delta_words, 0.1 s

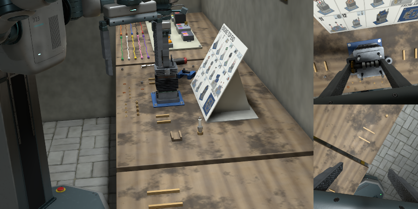R -81 385 1291, 0 100 1, -91 0 -40, 128. L 1 567 1952, 0 100 0, 8 0 -100, 84. Base. Camera 734, -2 36 93, 100 6 0

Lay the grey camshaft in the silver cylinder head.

R right 0 L up 2 open 7 B500500500
